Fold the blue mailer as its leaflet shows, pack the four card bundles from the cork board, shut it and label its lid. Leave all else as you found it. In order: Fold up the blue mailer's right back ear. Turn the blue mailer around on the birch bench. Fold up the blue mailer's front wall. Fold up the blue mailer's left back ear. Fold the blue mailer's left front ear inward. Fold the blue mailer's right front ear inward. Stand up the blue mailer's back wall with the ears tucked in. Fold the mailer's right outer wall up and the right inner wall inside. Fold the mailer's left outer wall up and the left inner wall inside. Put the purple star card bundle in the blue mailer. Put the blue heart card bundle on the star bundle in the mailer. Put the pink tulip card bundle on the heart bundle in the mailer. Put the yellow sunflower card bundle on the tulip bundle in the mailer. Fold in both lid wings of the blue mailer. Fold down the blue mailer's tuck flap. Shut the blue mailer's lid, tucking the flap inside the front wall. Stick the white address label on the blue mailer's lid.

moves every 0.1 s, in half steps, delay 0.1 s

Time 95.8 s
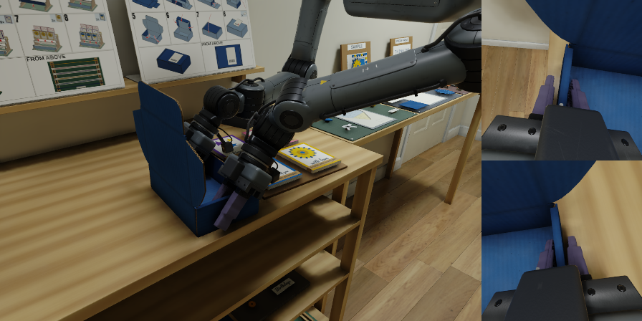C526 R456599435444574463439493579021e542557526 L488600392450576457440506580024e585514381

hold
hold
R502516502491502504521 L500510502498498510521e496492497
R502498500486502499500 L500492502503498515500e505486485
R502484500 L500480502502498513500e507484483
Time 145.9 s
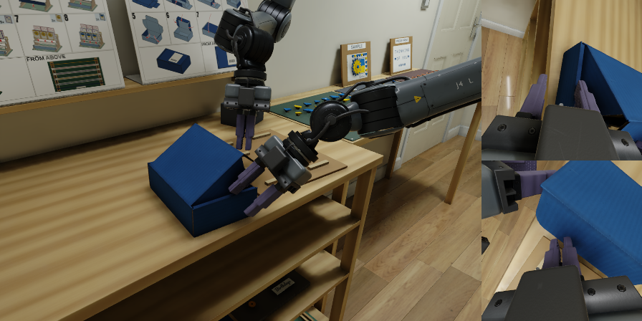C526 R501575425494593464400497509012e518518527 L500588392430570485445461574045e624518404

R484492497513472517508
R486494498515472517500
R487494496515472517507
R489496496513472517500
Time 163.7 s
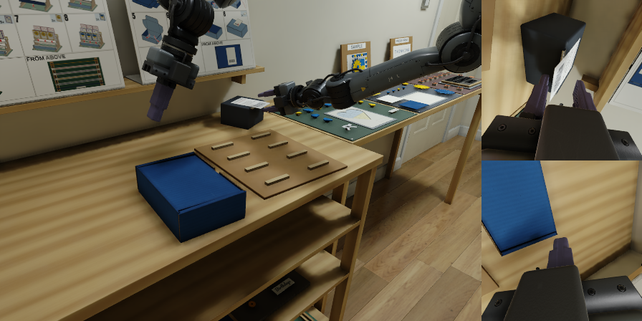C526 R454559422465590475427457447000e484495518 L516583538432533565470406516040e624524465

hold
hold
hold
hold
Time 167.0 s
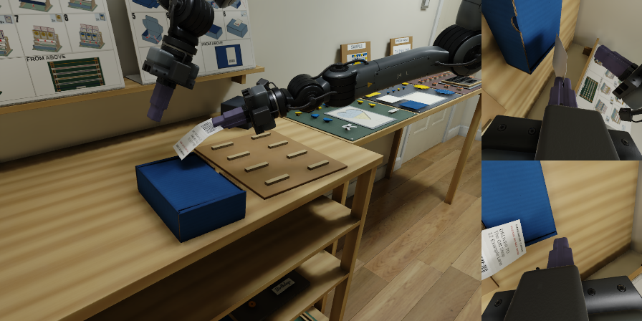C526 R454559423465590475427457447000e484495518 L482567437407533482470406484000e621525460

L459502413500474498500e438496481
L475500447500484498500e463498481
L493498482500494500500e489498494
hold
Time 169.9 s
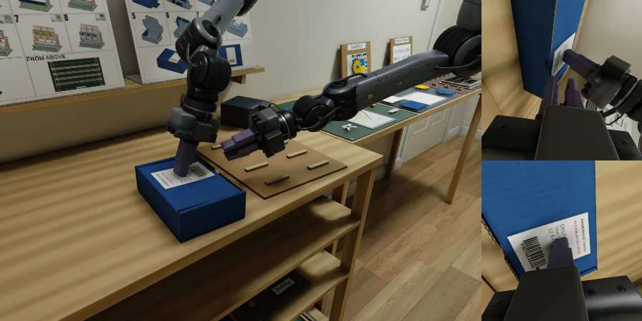C526 R467587416472594480424466445000e495500506 L492579430411533468472406480014e623525459

R502500500 L550482527e554494514
R502490500 L548478527
R502482500 L548478529
R503480505 L544478526
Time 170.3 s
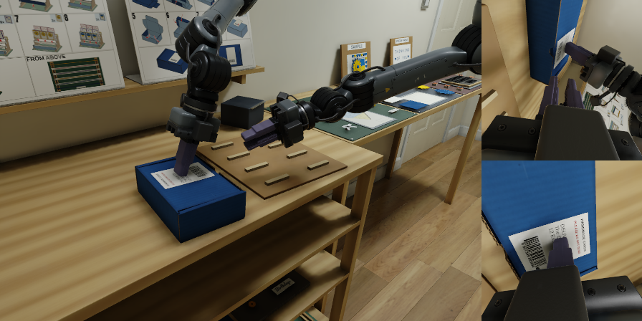C526 R468586416473594480424466445000e494500506 L503575436411533467472406480014e635524463

R529488521 L526486515
R551500535 L509496506
R537518529
R514532511
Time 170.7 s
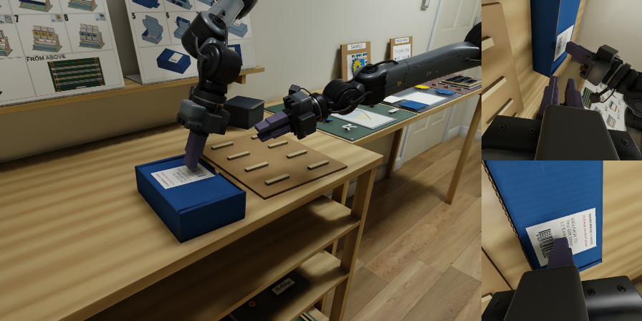C526 R474584421473594480424466445000e494503513 L509572440411533467472406480014e642522465

R502524500
R500504500
R500476500
R500452500
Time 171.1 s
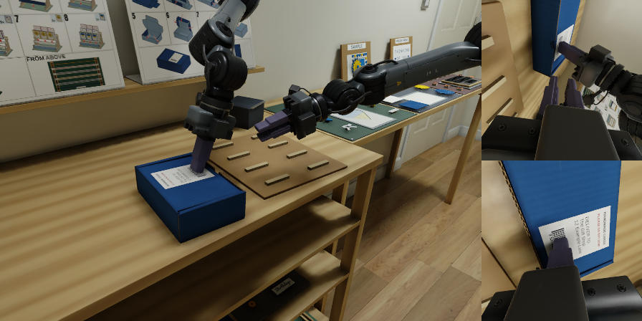C526 R476587422472594480424466445000e495504514 L509572440411533467472406480014e642522465

R498460500
hold
hold
hold
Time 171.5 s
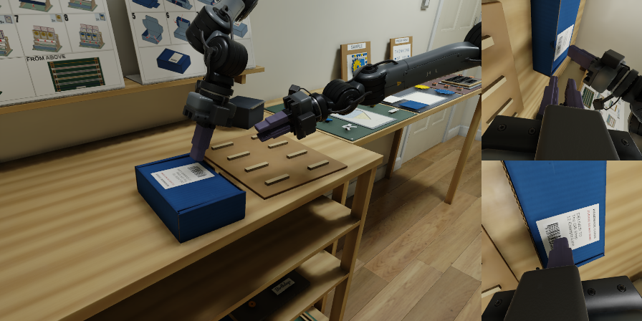C526 R476580422473594480424466445000e494504515 L509572440411533467472406480014e642522465

hold
hold
R484470501500500500540 L521476498500500500540
R467442502500500500540 L540452493500500500540
R461432503500500500540e480482496 L548444492500500500540
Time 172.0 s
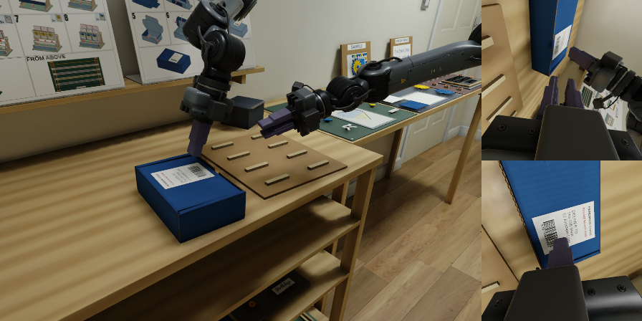C526 R473576422472594480424466445000e493503515 L512568440411533467472406480014e644522465

R460434505502500500540 L544448494500500500540
R459432503500500500540 L525468496500500500536
R463438503500500500535 L507490497
R475462504
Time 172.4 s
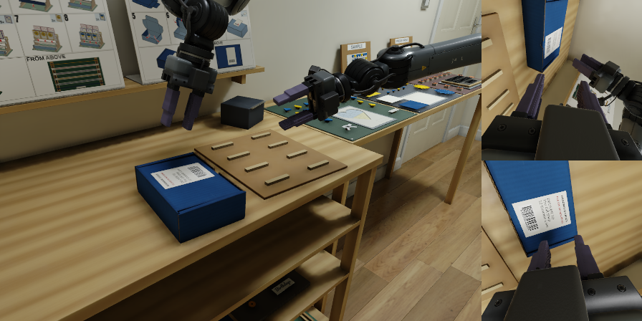C526 R464561423473594479424466445046e489499514 L520559438411533468472406480059e655518465

hold
hold
hold
hold
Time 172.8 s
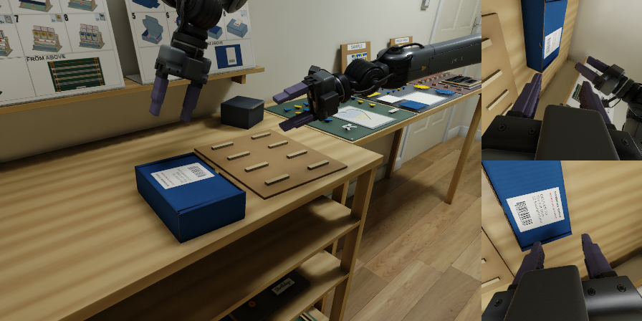C526 R463558424472594480424466445060e488498514 L520559438411533468472406480060e655518465

hold
hold
hold
hold
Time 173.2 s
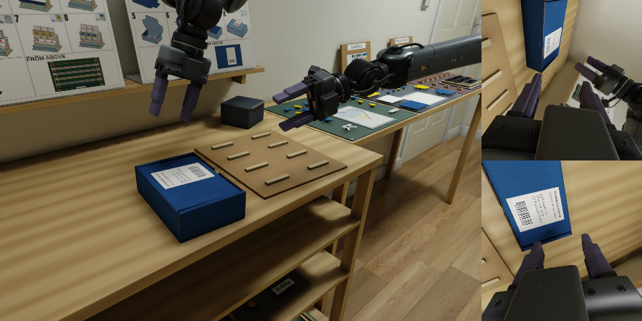C526 R462558424472594480424466445060e488498513 L520559438411533468472406480060e655518465

hold
hold
hold
hold
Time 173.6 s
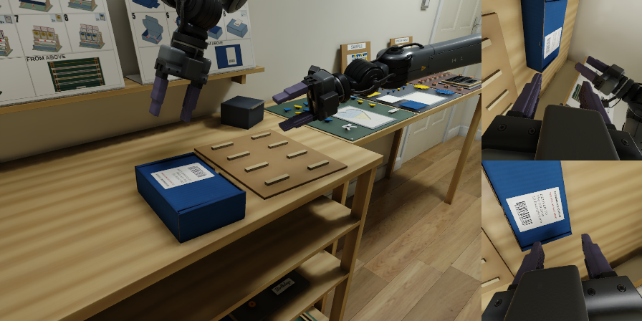C526 R462558424472594480424466445060e488498513 L520559438411533468472406480060e655518465

done
